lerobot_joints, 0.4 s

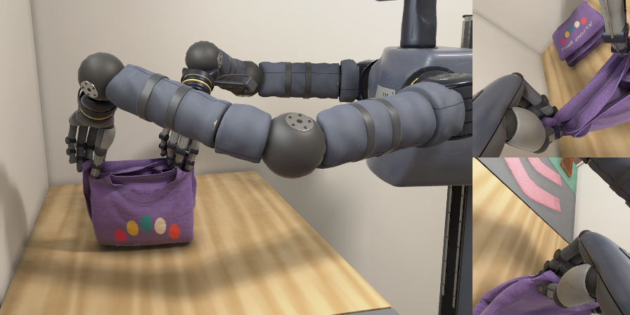R joints 91 9 -78 85 87 -60 -20, 533 142 979, 27 5 -96, -1 100 5, 2, tips 15 34 125, 22 52 126, 3 50 127, -12 47 122, -28 49 109. L joints 82 30 -57 57 100 -75 -59, 694 167 980, 22 -10 -97, -20 97 -15, 2, tips 13 -33 124, 21 -49 125, 2 -49 126, -13 -47 122, -28 -49 109. Torso joints 587. Base. Camera 466 1143 1226, -3 -97 -23, -100 3 -2
{"right_j1.pos": 91.1, "right_j2.pos": 9.3, "right_j3.pos": -77.7, "right_j4.pos": 84.6, "right_j5.pos": 86.9, "right_j6.pos": -60.3, "right_j7.pos": -19.7, "right_grip.pos": 2, "right_thumb_x.pos": 14.5, "right_thumb_y.pos": 34.1, "right_thumb_z.pos": 125.0, "right_index_x.pos": 22.4, "right_index_y.pos": 52.4, "right_index_z.pos": 126.0, "right_middle_x.pos": 2.9, "right_middle_y.pos": 50.2, "right_middle_z.pos": 127.2, "right_ring_x.pos": -12.1, "right_ring_y.pos": 47.2, "right_ring_z.pos": 121.9, "right_little_x.pos": -27.9, "right_little_y.pos": 48.7, "right_little_z.pos": 109.2, "left_j1.pos": 82.4, "left_j2.pos": 30.5, "left_j3.pos": -57.5, "left_j4.pos": 56.8, "left_j5.pos": 100.1, "left_j6.pos": -75.4, "left_j7.pos": -59.0, "left_grip.pos": 2, "left_thumb_x.pos": 13.4, "left_thumb_y.pos": -32.8, "left_thumb_z.pos": 124.5, "left_index_x.pos": 21.2, "left_index_y.pos": -49.3, "left_index_z.pos": 125.3, "left_middle_x.pos": 1.6, "left_middle_y.pos": -49.2, "left_middle_z.pos": 125.9, "left_ring_x.pos": -12.8, "left_ring_y.pos": -46.7, "left_ring_z.pos": 121.9, "left_little_x.pos": -27.7, "left_little_y.pos": -48.7, "left_little_z.pos": 108.7, "t1.pos": 587.2, "forward.pos": 0.0, "left.pos": 0.0, "turn_left.pos": 0.0}

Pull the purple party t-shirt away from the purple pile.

{"right_j1.pos": 91.4, "right_j2.pos": 10.1, "right_j3.pos": -78.1, "right_j4.pos": 84.9, "right_j5.pos": 87.7, "right_j6.pos": -60.0, "right_j7.pos": -20.1, "right_grip.pos": 0, "right_thumb_x.pos": 16.5, "right_thumb_y.pos": 53.0, "right_thumb_z.pos": 118.8, "right_index_x.pos": 20.6, "right_index_y.pos": 41.8, "right_index_z.pos": 121.7, "right_middle_x.pos": 4.3, "right_middle_y.pos": 41.7, "right_middle_z.pos": 122.7, "right_ring_x.pos": -12.1, "right_ring_y.pos": 47.6, "right_ring_z.pos": 121.5, "right_little_x.pos": -27.8, "right_little_y.pos": 49.4, "right_little_z.pos": 109.2, "left_j1.pos": 82.6, "left_j2.pos": 30.2, "left_j3.pos": -57.7, "left_j4.pos": 57.3, "left_j5.pos": 99.5, "left_j6.pos": -75.0, "left_j7.pos": -58.6, "left_grip.pos": 0, "left_thumb_x.pos": 19.4, "left_thumb_y.pos": -67.7, "left_thumb_z.pos": 108.5, "left_index_x.pos": 18.6, "left_index_y.pos": -29.2, "left_index_z.pos": 115.6, "left_middle_x.pos": 4.6, "left_middle_y.pos": -38.8, "left_middle_z.pos": 120.3, "left_ring_x.pos": -12.8, "left_ring_y.pos": -46.6, "left_ring_z.pos": 121.9, "left_little_x.pos": -27.6, "left_little_y.pos": -49.2, "left_little_z.pos": 109.2, "t1.pos": 589.9, "forward.pos": 0.0, "left.pos": 0.0, "turn_left.pos": 0.0}
